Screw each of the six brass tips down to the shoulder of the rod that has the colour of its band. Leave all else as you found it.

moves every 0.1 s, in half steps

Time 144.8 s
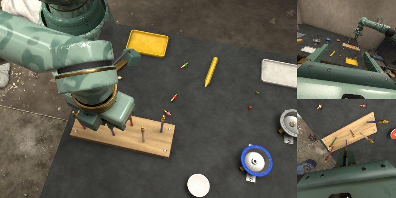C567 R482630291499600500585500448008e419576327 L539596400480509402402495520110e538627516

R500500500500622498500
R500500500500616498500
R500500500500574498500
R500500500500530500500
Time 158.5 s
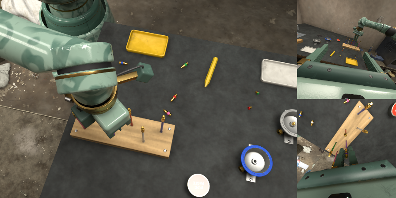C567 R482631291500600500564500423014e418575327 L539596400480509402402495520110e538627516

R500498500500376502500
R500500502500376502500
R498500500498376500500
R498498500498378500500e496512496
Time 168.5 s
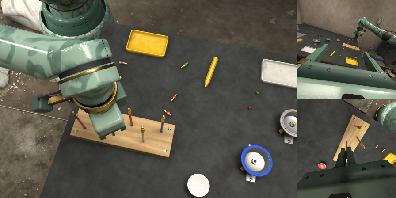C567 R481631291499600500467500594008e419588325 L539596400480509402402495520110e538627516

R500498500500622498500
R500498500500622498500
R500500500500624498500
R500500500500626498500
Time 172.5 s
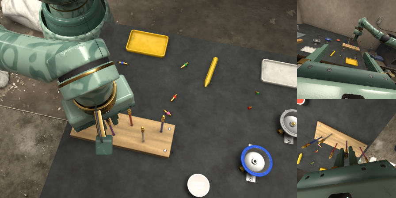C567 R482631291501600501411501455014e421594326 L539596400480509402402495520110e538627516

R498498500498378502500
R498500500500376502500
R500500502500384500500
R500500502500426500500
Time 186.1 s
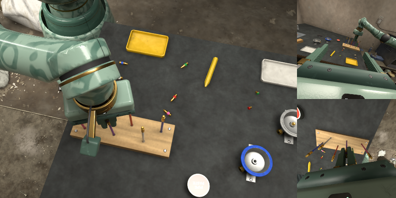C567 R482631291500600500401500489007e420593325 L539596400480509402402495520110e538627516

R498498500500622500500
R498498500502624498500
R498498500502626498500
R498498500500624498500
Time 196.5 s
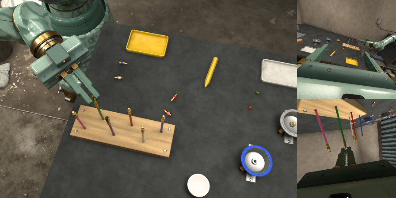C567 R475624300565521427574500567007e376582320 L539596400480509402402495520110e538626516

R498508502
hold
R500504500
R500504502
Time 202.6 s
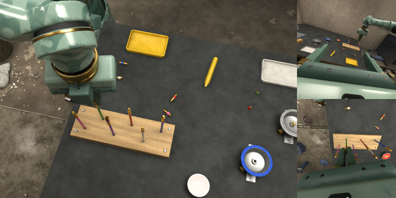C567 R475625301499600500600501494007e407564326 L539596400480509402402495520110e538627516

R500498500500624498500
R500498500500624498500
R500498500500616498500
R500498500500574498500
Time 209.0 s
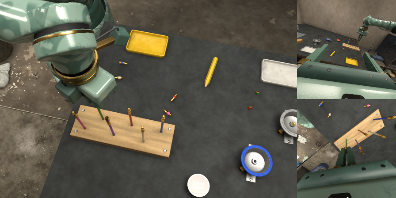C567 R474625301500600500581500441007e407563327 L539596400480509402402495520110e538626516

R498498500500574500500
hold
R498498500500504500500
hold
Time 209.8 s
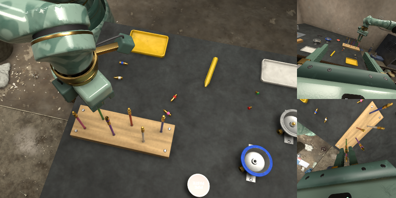C567 R474625301500600500575500433014e407564326 L539596400480509402402495520110e538626516

R500500502500376500500
R500500502500376500500
R498500502498376502500
R498500502498376502500
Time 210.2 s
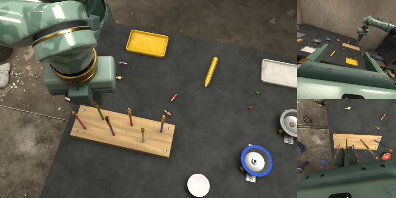C567 R474625301500600500599500517014e405571324 L539596400480509402402495520110e538626516

R500500500500376502500
R500500500500376500500
R500498500500378500500
R500498502498378502500
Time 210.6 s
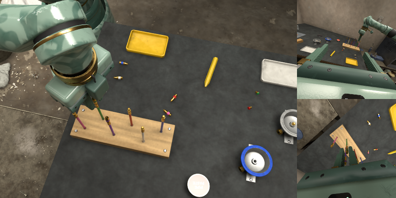C567 R474625301500600500548500588014e405578322 L539596400480509402402495520110e538626516

R500500502498378502500
R500500502498376500500
R498500500500374500500
R498500500498378502500
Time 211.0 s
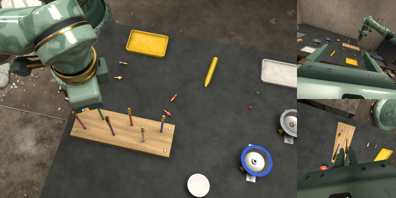C567 R474625301501600500472500596014e406584321 L539596400480509402402495520110e538626516

R500500502498376502500
R500498502498376500500
R500498502500376500500
R500500502500376502500
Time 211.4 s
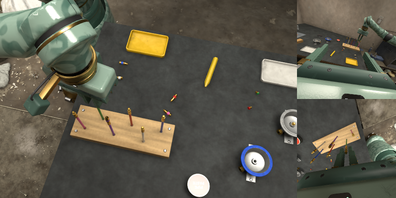C567 R474625301501600500404501528014e408590321 L539596400480509402402495520110e538626516

R500500500498376502500
R498500500498378500500e504512500
R498500500498378500500e496504500
R498498500498378500500e498496498
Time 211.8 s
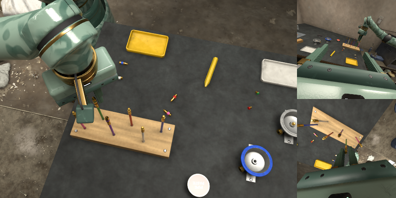C567 R474625301500600500418500442014e409594322 L539596400480509402402495520110e538626516

R500498502500376500500e500498500
R500498502500378500500e500498500
R500498502500384500500e500500500
R500500502498426500500
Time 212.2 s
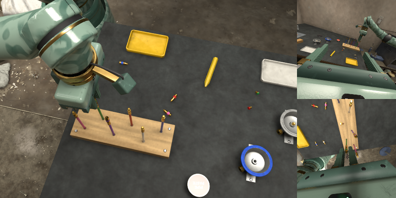C567 R474625301500600501491501400014e409593322 L539596400480509402402495520110e538626516

R500500500
R498500500500496500500
R498498500
hold
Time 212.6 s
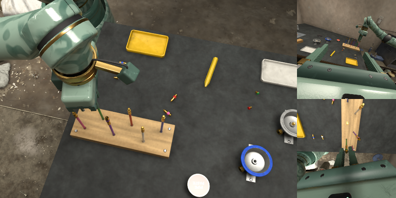C567 R474625301500600500504500400014e409594321 L539596400480509402402495520110e538626516

R500498502500508500495
R500498502500550500500
R500498500500594500496
R500498500500620500497
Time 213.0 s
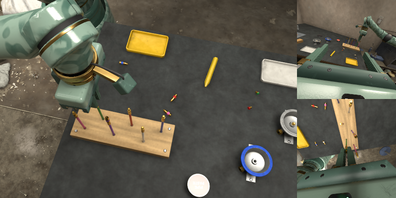C567 R474625301500600500471500404008e408591321 L539596400480509402402495520110e538626516

R500498500500624500500
R500498500500622498500
R500498500500624498500
R500498498502624500500
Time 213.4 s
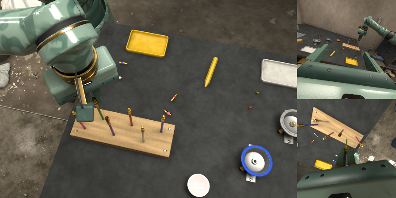C567 R475625301500600500407500463007e406584321 L539596400480509402402495520110e538626516

R500498498502624500500
R500498498500624500500
R498498498500622498500
R498498498500622500500
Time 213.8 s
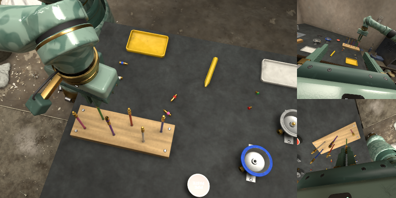C567 R475625301500600500413500549007e405578322 L539596400480509402402495520110e538626516

R498498498500624500500e502462508
R498498498500624500500
R498498500500624500500
R498498500500624500500
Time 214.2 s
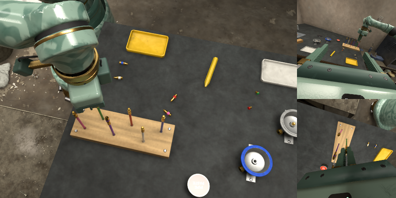C567 R475625301500600500484500599007e406571324 L539596400480509402402495520110e538626516

R498498500500624500500
R498498500500624498500e503464512
R498498500500622498500
R496498500502624500500e502482508
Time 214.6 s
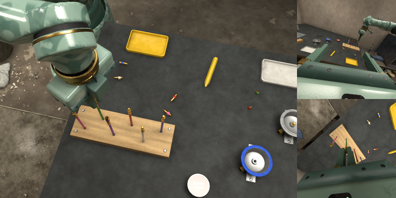C567 R475625301500600500567500574007e406564326 L539596400480509402402495520110e538626516

R498498500502624500500e502496502
R498498502500624500500e500502498
R498498502500624500500e498502498
R498498502502626498500e496500500
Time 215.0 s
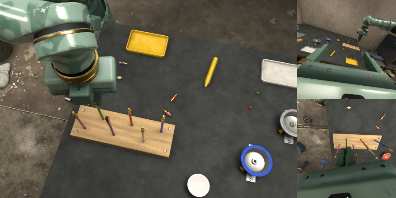C567 R475625301500600500600500493007e407564326 L539596400480509402402495520110e538626516

R498498502500622498500e502496500
R500498502500622498500
R500498502500616498500
R500498500502576500500
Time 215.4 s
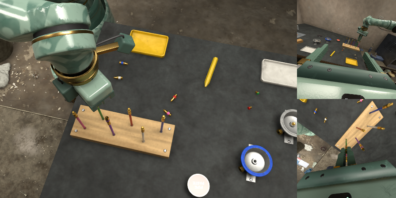C567 R474625301500600500559500419007e407562327 L539596400480509402402495520110e538626516

hold
R500498500500504500500
hold
hold
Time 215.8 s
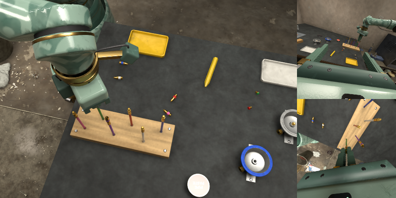C567 R474625301499600500548501412007e408561328 L539596400480509402402495520110e538626516

R500498500498450500507
R500498500498400500500
R500498502500376500500
R500500502500374500500
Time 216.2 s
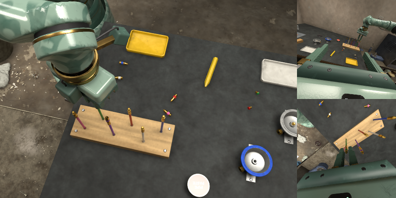C567 R475625301500600500587500451014e407565326 L539596400480509402402495520110e538626516

R498500500500374500500
R498500500500378502500
R500500500498376502500
R500500502498376500500e498524492
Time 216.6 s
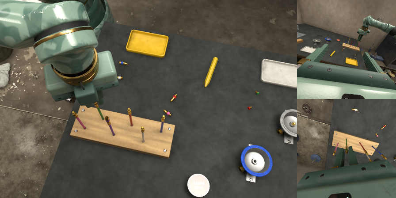C567 R475625301500600500592500539014e406572323 L539596400480509402402495520110e538626516

R498500502500376500500
R498500500500376502500
R500498500498376502500
R500498502498376500500
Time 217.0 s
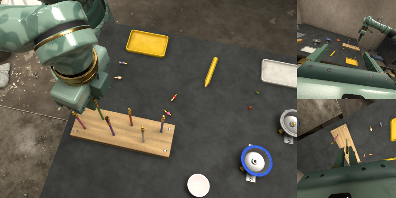C567 R475625301500600500528500596014e405578322 L539596400480509402402495520110e538626516

R500500502498376500500
R500500500500378502500
R500500500498378502500
R500500502498376502500
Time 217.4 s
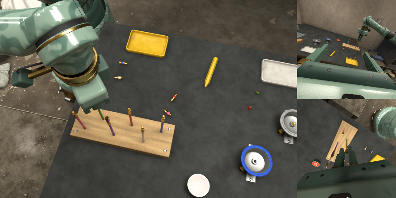C567 R475625301500600500442500581014e406584321 L539596400480509402402495520110e538626516

R498500502498376500500
R498498502500376500500
R498498500500376500500
R500500500498376502500
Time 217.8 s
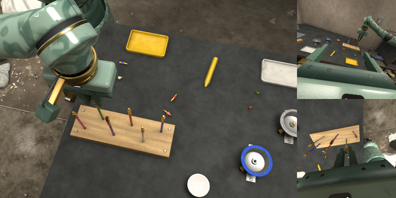C567 R474625301500600501400500505014e408591321 L539596400480509402402495520110e538626516

R500500502498378502500e512518503
R500500502498376500500e502510502
R500498500500378500500e500502502
R498500500500386500500e500498500
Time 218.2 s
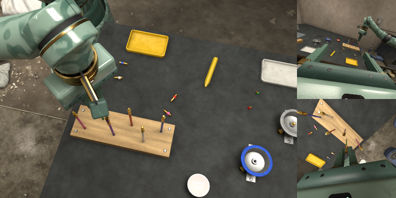C567 R475625301500600500426500433014e409593322 L539596400480509402402495520110e538626516

R500500502500428500500
R498498502498470500500
hold
hold
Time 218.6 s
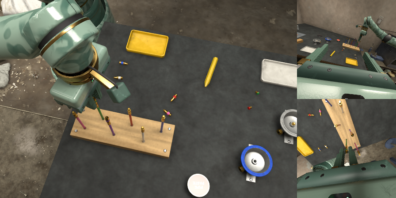C567 R474625301500600500461500408014e409593322 L539596400480509402402495520110e538626516

R500500498502550500495
R500500498502600498500
R500498498500624498497
R500498500500624498500
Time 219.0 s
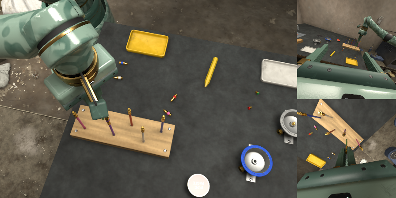C567 R475626301500600500418501443008e408589321 L539596400480509402402495520110e538626516

R500498500500624500500
R498498500502624500500
R498498500500624500500
R500498500500624498500
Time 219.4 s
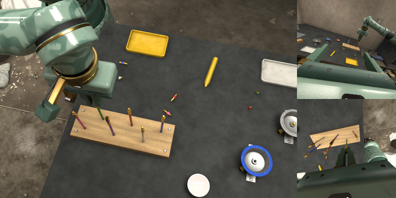C567 R475626301500600500404500530007e406583321 L539596400480509402402495520110e538626516

R500498498500622498500
R500498498502624498500
R500498498502624500500
R500498498500624500500
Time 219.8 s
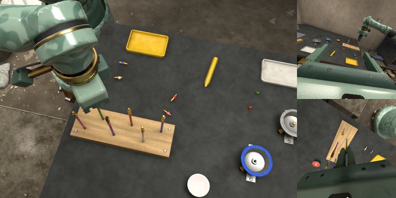C567 R475626301500600500462500593007e405577322 L539596400480509402402495520110e538626516

R500498498500624500500e501462510
R500498498500622498500
R500498498500624498500
R500498498500622500500
